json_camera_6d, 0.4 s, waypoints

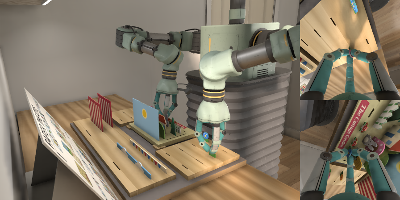R 59 59 996, -11 97 20, -86 1 -52, 10, tips 0 -14 147, 11 7 146, -11 7 146. L 183 141 716, 4 96 29, 86 -18 48, 6, tips 0 11 147, 10 -6 147, -9 -6 147. Base. Camera 408, -4 -96 -28
{"right": {"position": [0.059, 0.059, 0.996], "rotation": [0.504, 0.228, -0.833, -0.857, 0.009, -0.516], "gripper": 0.010, "thumb": [0.000, -0.014, 0.147], "index": [0.011, 0.007, 0.146], "middle": [-0.011, 0.007, 0.146]}, "left": {"position": [0.183, 0.141, 0.716], "rotation": [-0.507, -0.227, 0.831, 0.861, -0.178, 0.477], "gripper": 0.006, "thumb": [0.000, 0.011, 0.147], "index": [0.010, -0.006, 0.147], "middle": [-0.009, -0.006, 0.147]}, "base": [0.000, 0.000, 0.000]}

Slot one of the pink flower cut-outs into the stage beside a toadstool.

{"right": {"position": [0.059, 0.028, 0.996], "rotation": [0.504, 0.227, -0.833, -0.858, 0.018, -0.514], "gripper": 0.016, "thumb": [0.000, -0.016, 0.147], "index": [0.013, 0.007, 0.146], "middle": [-0.014, 0.008, 0.147]}, "left": {"position": [0.180, 0.109, 0.712], "rotation": [-0.507, -0.228, 0.831, 0.861, -0.177, 0.477], "gripper": 0.000, "thumb": [0.000, 0.005, 0.144], "index": [0.003, -0.002, 0.144], "middle": [-0.002, -0.001, 0.143]}, "base": [0.000, 0.000, 0.000]}
